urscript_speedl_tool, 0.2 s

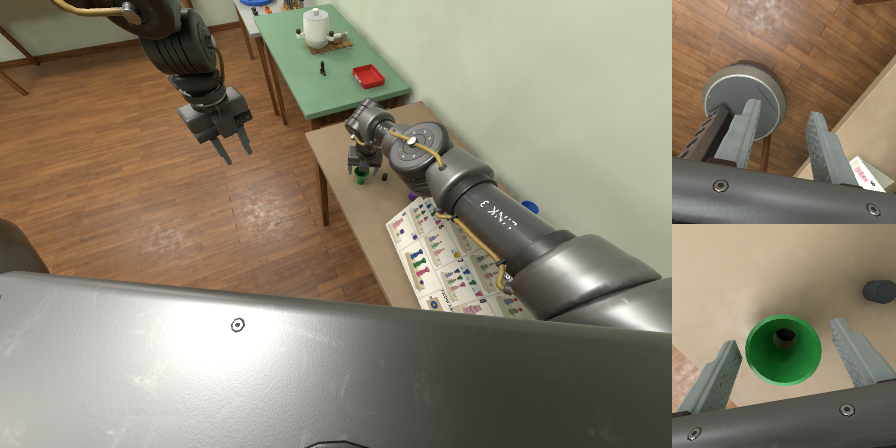R 97 641 565, 2 98 21, 100 0 -10, 77. L -222 368 378, 0 100 0, 77 0 64, 40. Camera 1538, 0 88 47, 100 0 0

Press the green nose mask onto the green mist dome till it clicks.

speedl(in_tool([-0.001, -0.001, 0.002, 0.01, 0.04, 0.00]), a=5) # right
rq_move(148) # right
speedl(in_tool([0.000, 0.000, 0.000, 0.00, 0.00, 0.00]), a=5) # left
rq_move(162) # left
